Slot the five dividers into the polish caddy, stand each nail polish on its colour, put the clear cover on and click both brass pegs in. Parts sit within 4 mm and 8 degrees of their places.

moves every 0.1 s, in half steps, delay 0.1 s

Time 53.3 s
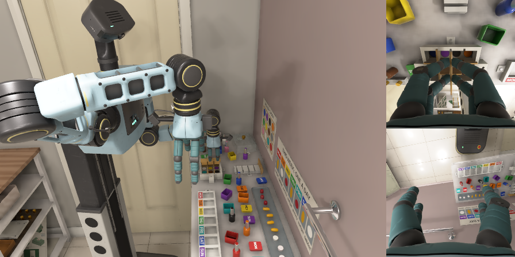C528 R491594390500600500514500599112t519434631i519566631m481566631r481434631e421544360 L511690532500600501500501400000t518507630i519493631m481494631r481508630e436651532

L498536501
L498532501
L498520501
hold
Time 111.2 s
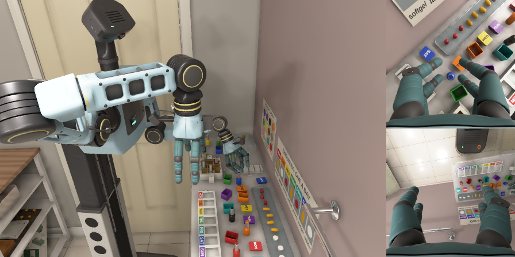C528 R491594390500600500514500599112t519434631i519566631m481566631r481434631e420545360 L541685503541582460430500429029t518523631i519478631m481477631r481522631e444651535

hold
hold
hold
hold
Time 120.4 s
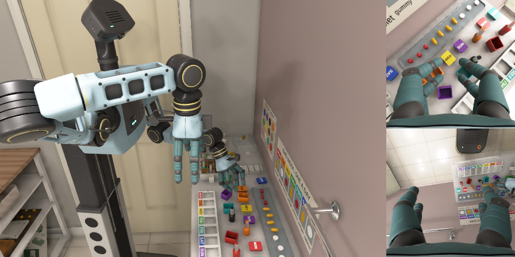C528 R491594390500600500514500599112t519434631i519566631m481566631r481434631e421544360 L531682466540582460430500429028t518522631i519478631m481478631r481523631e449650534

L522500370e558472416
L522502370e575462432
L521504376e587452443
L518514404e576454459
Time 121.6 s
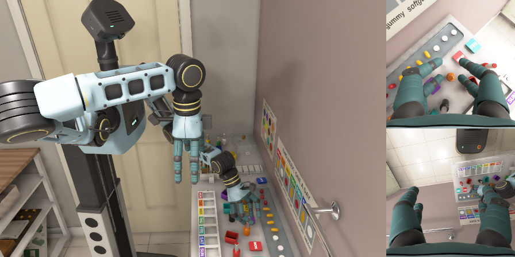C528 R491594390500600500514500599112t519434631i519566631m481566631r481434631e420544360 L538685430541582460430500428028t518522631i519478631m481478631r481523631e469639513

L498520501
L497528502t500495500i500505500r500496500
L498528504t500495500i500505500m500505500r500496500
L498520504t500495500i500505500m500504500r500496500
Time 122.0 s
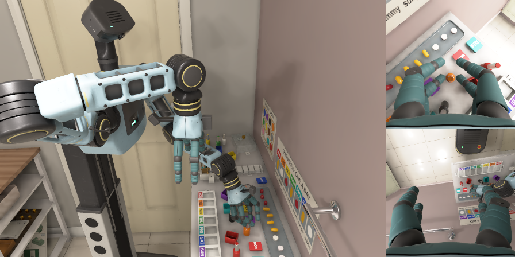C528 R491594390500600500514500599112t519434631i519566631m481566631r481434631e420544360 L538689429541582460430500428018t518517631i519483631m481482631r481519631e469639513

Lt500495500i500505500m500504500r500496500
Lt500494500i500505500m500505500r500496500
Lt500495500i500505500r500496500
Lt500494500i500505500m500505500r500496500
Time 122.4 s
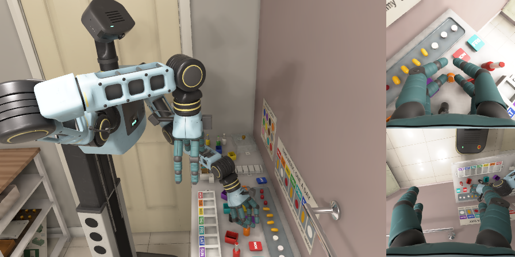C528 R491594390500600500514500599112t519434631i519566631m481566631r481434631e420544360 L538691430541582460430500428006t518510631i519488631m481487631r481515631e469639513

Lt500494500i500505500m500499500r500501500
Lt500496500i500505500m500499500
Lt500498498i500504498m500506498r500494498
Lt500498498i500504497
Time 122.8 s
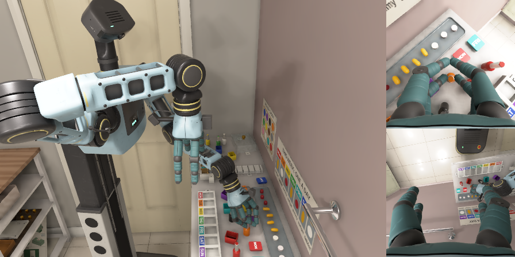C528 R491594390500600500514500599112t519434631i519566631m481566631r481434631e420544360 L538691430541582460430500428000t518506632i519492632m481487631r481515631e469639513

Lt500496498i500506497m500508498r500492498
Lt500496499
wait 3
L498478501
L498452504
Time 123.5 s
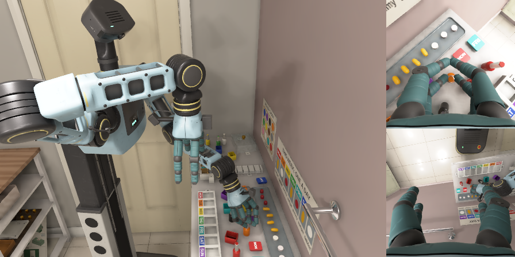C528 R491594390500600500514500599112t519434631i519566631m481566631r481434631e420544360 L538691430541582460430500428000t518505631i519493631m481489632r481514631e469639513

L496418512
L491400527t500498499i500505498
L481418564e497518556
L472452602
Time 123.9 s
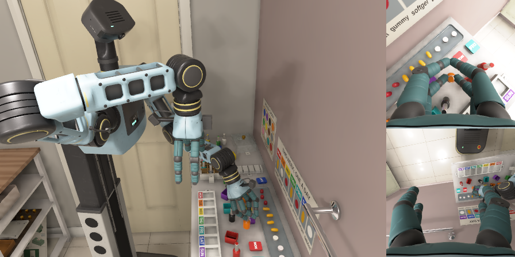C528 R491594390500600500514500599112t519434631i519566631m481566631r481434631e420544360 L538680431541582460430500428000t518505631i519493631m481488632r481513631e469640515

L468482629501502502500i500504498
L465496640
L465502643
L463504644
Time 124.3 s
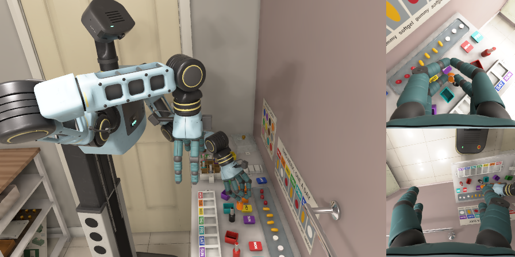C528 R491594390500600500514500599112t519434631i519566631m481566631r481434631e420544360 L533674452541582459430499429000t518505631i519493631m481488632r481513631e462646536

L463504644e447500623
L465502643e446488624
L465502643e445478622
L466502644e441466620
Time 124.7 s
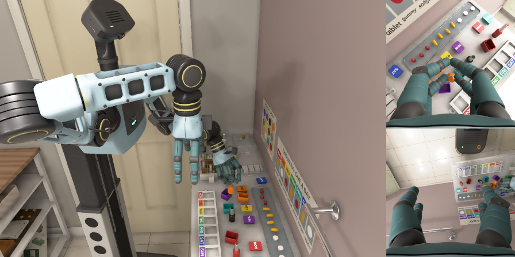C528 R491594390500600501514500599112t519434631i519566631m481566631r481434631e420545359 L528675473541582459430499429000t518505631i519493631m481488632r481513631e455646551

L466504644
L466504644
L465504643
L465506636
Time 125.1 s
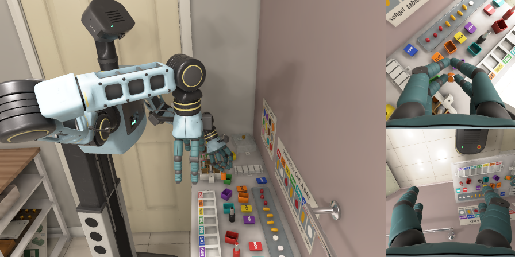C528 R491594390500600500514500599112t519434631i519566631m481566631r481434631e421544360 L522675497541582459430500429000t518505631i519493631m481488632r481513631e444640571

L473516607
L481526576
L491522541
hold
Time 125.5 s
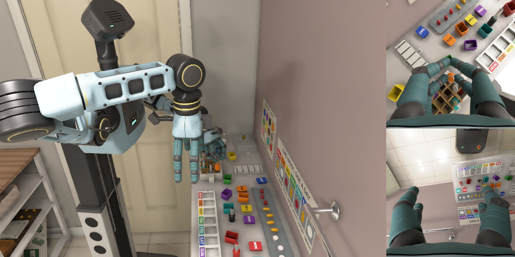C528 R491594390500600500514500599112t519434631i519566631m481566631r481434631e421544360 L518678516541582459430500429000t518505631i519493631m481488632r481513631e435628585

Lt500498498
hold
Lt500499499
Li500503498
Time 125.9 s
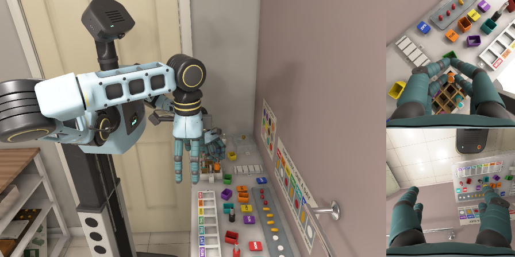C528 R491594390500600500514500599112t519434631i519566631m481566631r481434631e421544360 L517679518541582460430500428000t518506630i519493631m481488632r481513631e434627586

hold
hold
Lt500498499i500503499
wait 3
L500510500
L504522500
L504540500
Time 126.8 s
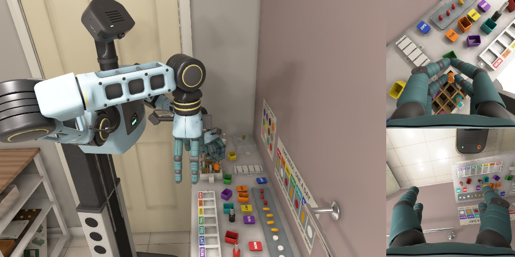C528 R491594390500600500514500599112t519434631i519566631m481566631r481434631e421544360 L517680518541582460430500428000t518506630i519493630m481488632r481513631e434627586

L503550501
L498550501
L498538501
L497522499
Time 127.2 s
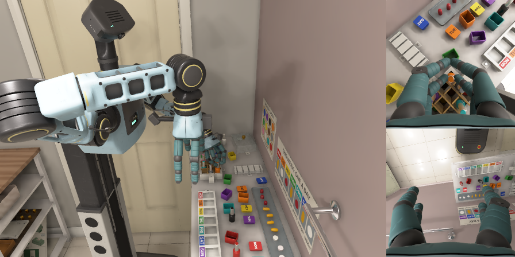C528 R491594390500600500514500599112t519434631i519566631m481566631r481434631e421544360 L518687518541582460430500428000t518506630i519493630m481488632r481513631e434630583

L498510501
hold
Li500504499
hold
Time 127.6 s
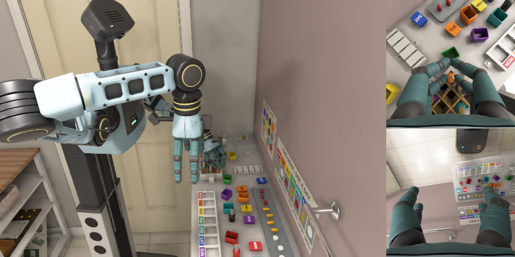C528 R491594390500600500514500599112t519434631i519566631m481566631r481434631e421544360 L518690518541582460430500428000t518506630i519493630m481489632r481513631e433631583

hold
Lt500499500i500502499m500505498r500495498
Lt500507501i500494500m500499499r500500499
Lt500515501i500486501m500491500r500507500
Lt500516501i500484501m500489500r500509500
Lt500511500m500490500r500508500
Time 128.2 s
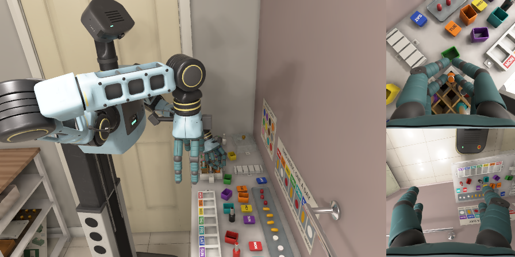C528 R491594390500600500514500599112t519434631i519566631m481566631r481434631e421544360 L518690518541582460430500428008t518512631i519488631m481486631r481515631e433631583

Li500494500m500495500
Lr500502500
hold
L498488501t500499500i500501500
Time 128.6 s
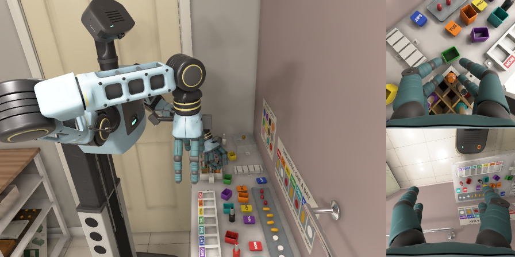C528 R491594390500600500514500599112t519434631i519566631m481566631r481434631e421544360 L518690518541582460430500428030t518523631i519477631m481478631r481523631e433631583

L498468501
L493456523501494502500
L483456560502484503500
L473468595504476507500
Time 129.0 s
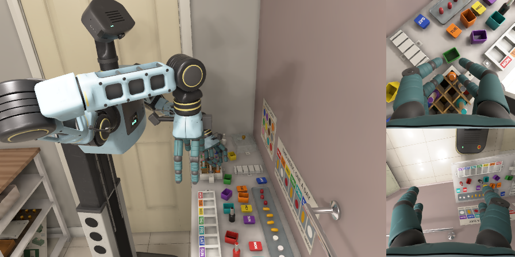C528 R491594390500600500514500599112t519434631i519566631m481566631r481434631e421544360 L518685520541582461431500427028t518522631i519478631m481478631r481523631e433629584

L467480617505470508500
L466492626504466510500
L466498630505464508500
L467502632506464510500
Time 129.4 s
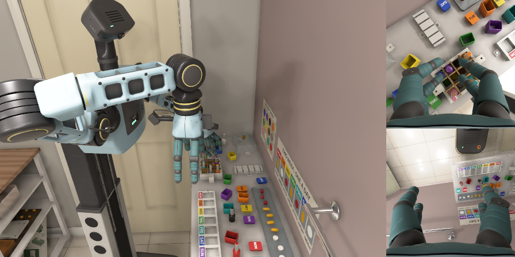C528 R491594390500600500514500599112t519434631i519566631m481566631r481434631e421544360 L513682539543585470445498417028t518522631i519478631m481478631r481523631e425620591

L466502635508464509500
L466502635508464509500e432492479
L466502635507466507500e430522457
L469510619505470508500e443542444
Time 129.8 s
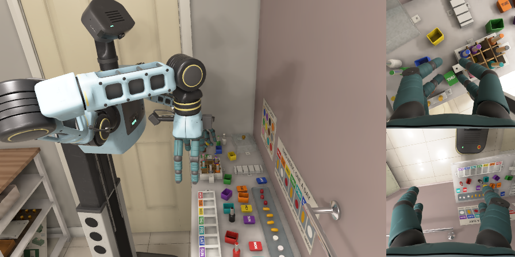C528 R491594390500600500514500599112t519434631i519566631m481566631r481434631e421544360 L507682565544588483465499406028t518522631i519478631m481478631r481523631e410615589

L475522589504478507500e464544450
L485526555503486505500
hold
hold
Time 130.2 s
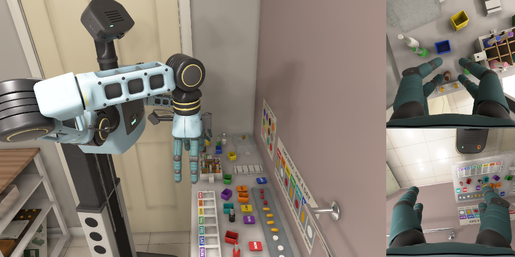C528 R491594390500600500514500599112t519434631i519566631m481566631r481434631e421544360 L504686576542590488474499403028t518522631i519478631m481478631r481523631e406621582

L498502504502498499500
hold
hold
L498510504t500495500i500506500m500506500r500495500
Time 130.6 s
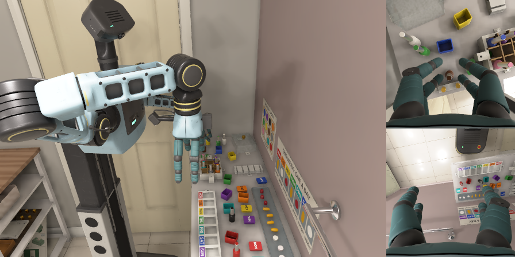C528 R491594390500600500514500599112t519434631i519566631m481566631r481434631e421544360 L504686577543590489475500403028t518522631i519478631m481478631r481523631e406621582

L499520510
L501528509t500495500i500506500r500495500
L499530506t500495500i500506500m500506500r500495500
L498522501t500495500i500506500m500506500r500495500
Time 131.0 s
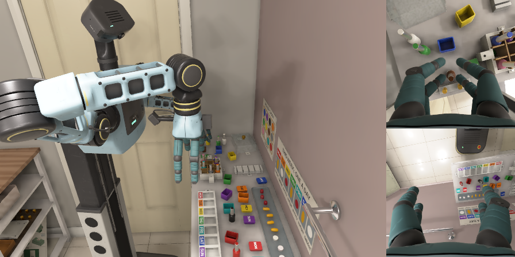C528 R491594390500600500514500599112t519434631i519566631m481566631r481434631e421544360 L504689578542590489475500403017t518517631i519484631m481483631r481518631e406622582

Lt500495500i500506500m500506500r500495500
Lt500495500i500506500m500506500r500495500
Lt500495500i500506500m500501500r500501500
Lt500495500i500506500r500501500
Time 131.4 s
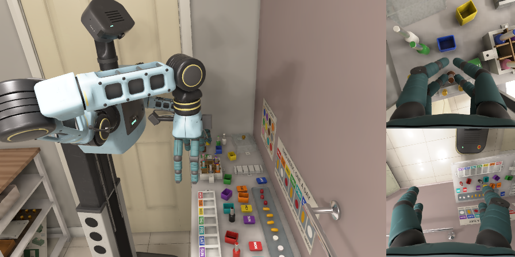C528 R491594390500600500514500599112t519434631i519566631m481566631r481434631e421544360 L504691578542590489475500403004t518511631i519490631m481488632r481514632e407622581

Lt500495500m500500499
Lt500498499i500503498m500506498r500495498
Lt500495497i500509495m500512495r500488496
Lt500498498i500505497m500507498r500493498
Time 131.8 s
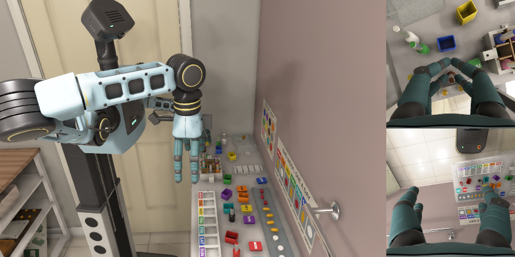C528 R491594390500600500514500599112t519434631i519566631m481566631r481434631e421544360 L504691578542590489475500403000t518507631i519494631m481489631r481515631e407622581

Li500504498
hold
Lt500498499
hold
L500500500
hold
L500498500e498518482
Le494550449
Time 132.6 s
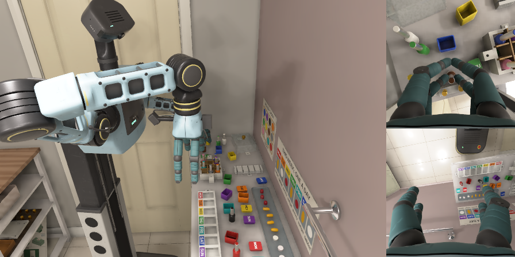C528 R491594390500600500514500599112t519434631i519566631m481566631r481434631e421544360 L504692578543590489475500403000t518508630i519495631m481489631r481514631e407622581

L500498500e496576415
L500498500e506590392
L500498500e519588380
L500498500e533582375
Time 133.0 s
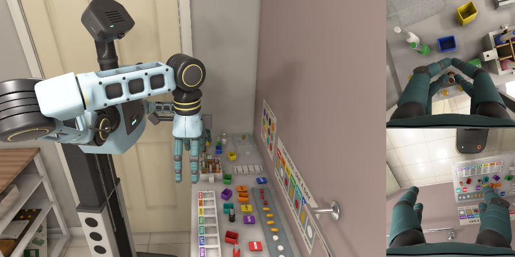C528 R491594390500600500514500599112t519434631i519566631m481566631r481434631e421544360 L504691578542590489475500403000t518508630i519495631m481489631r481514631e406633570

L500498500e546572374
L501498502502500499500t500499499i500503498e559560376
Le555544399
hold
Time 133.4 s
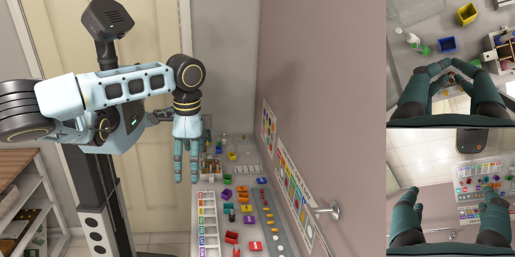C528 R491594390500600500514500599112t519434631i519566631m481566631r481434631e421544360 L504691578543590489475500403000t518508630i519495631m481489631r481514631e413645550

L497500499i500503499
Lt500498500
hold
hold
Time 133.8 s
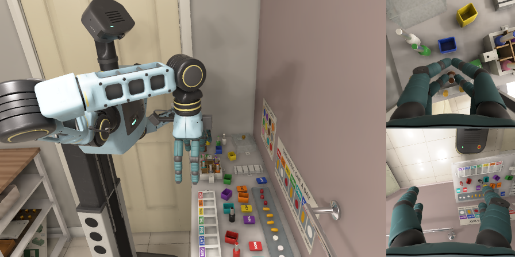C528 R491594390500600500514500599112t519434631i519566631m481566631r481434631e421544360 L504691578543590489475500403000t518508630i519495630m481489631r481514631e417648542

hold
L498478501t500498499
L497452499
L499416491500502500500
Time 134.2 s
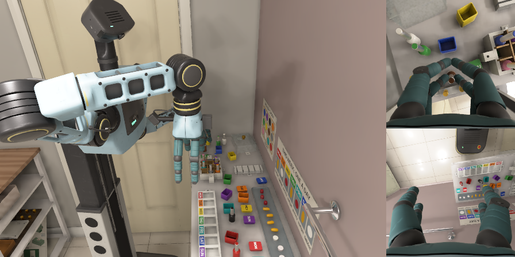C528 R491594390500600500514500599112t519434631i519566631m481566631r481434631e421544360 L504691578543590489475500403000t518508631i519494630m481489631r481514631e417648542

L500398477500506500500
L504412439500512500500
L508444400498518501500
L513472371498524501500
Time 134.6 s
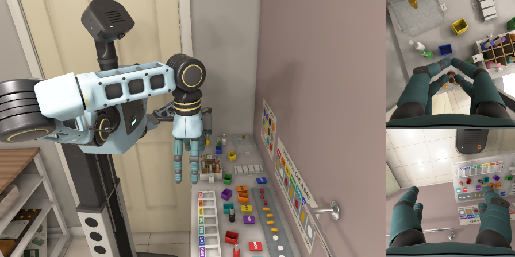C528 R491594390500600500514500599112t519434631i519566631m481566631r481434631e421544360 L504676574542590489472501404000t518508630i519494630m481489631r481514631e418648544

L515488358498526501500
L515492356500528500500
L515496356497528499500
L515504358497528499500
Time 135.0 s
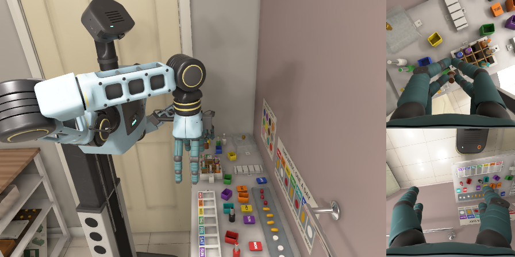C528 R491594390500600500514500599112t519434631i519566631m481566631r481434631e421544360 L507673552540590483460501409000t518508630i519494630m481489631r481514631e417648539

L513516367497526499500
L509534398497520499500
L504544436497514499500
L501536471
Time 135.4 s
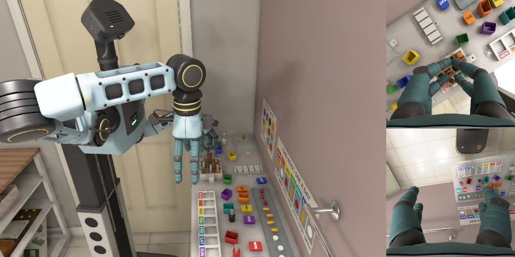C528 R491594390500600500514500599112t519434631i519566631m481566631r481434631e421544360 L510675530537590477447500415000t518508630i519494630m481489631r481514631e417649534

L499522491
L499508498499502498500
hold
hold
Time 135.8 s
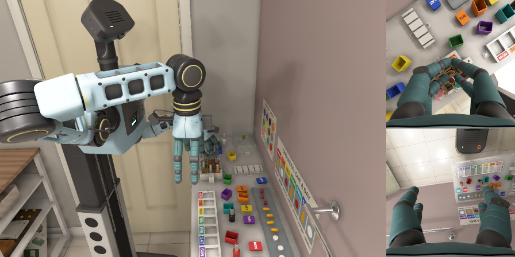C528 R491594390500600500514500599112t519434631i519566631m481566631r481434631e421544360 L510680526536590475444500417000t518508630i519494630m481489631r481514631e416648533

hold
L499508503
L500520504
L500538504
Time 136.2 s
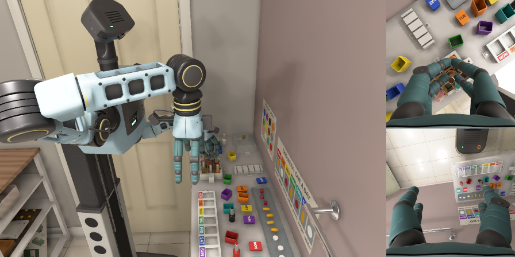C528 R491594390500600500514500599112t519434631i519566631m481566631r481434631e421544360 L510681526536590475444500417000t518508630i519494630m481489631r481514631e416648533

L499550503
L498550501
L498540501
hold
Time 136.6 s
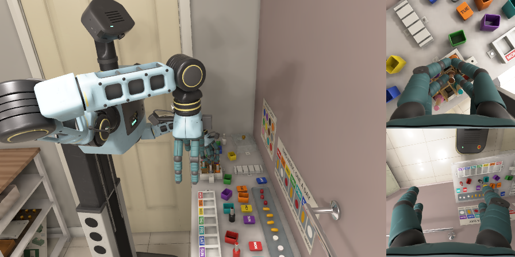C528 R491594390500600500514500599112t519434631i519566631m481566631r481434631e421544360 L511688526536590475444500417000t518508630i519494630m481489631r481514631e415648533

L498510501
hold
hold
hold
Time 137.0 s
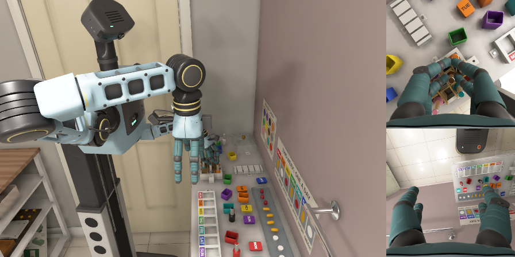C528 R491594390500600500514500599112t519434631i519566631m481566631r481434631e421544360 L510690526536590475444500417000t518507630i519494631m481489631r481514631e415648533

hold
Lt500500499i500502499m500505498r500495498
Lt500506500i500494500m500498499r500501499
Lt500513501i500486501m500491500r500506500
Lt500514501i500484501m500489500r500508500
